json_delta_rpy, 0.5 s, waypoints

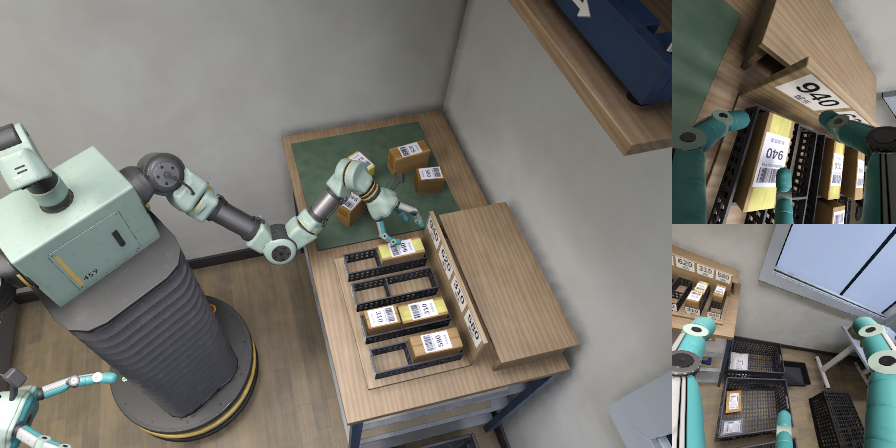R 483 -181 483, 73 59 -35, 61 -79 -5, 142, tips 0 -82 147, 71 41 147, -71 41 147. L 469 671 145, 67 31 -68, 61 30 73, 79, tips 0 48 146, 41 -24 147, -41 -24 146. Base. Camera 883 -16 1317, -40 39 -83, 70 71 -1

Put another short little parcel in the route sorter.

{"right": {"position": {"x": 0.0, "y": 0.6, "z": 0.1}, "middle": {"middle_x": 0.1, "middle_y": 0.0, "middle_z": 0.0}}, "left": {"position": {"x": -199.4, "y": 88.0, "z": -5.5}, "rotation": {"roll": 0.1, "pitch": -0.2, "yaw": -21.9}, "thumb": {"thumb_x": 0.0, "thumb_y": 0.2, "thumb_z": 0.0}, "index": {"index_x": -0.5, "index_y": -0.9, "index_z": -0.1}, "middle": {"middle_x": 0.0, "middle_y": 0.0, "middle_z": -0.2}}}
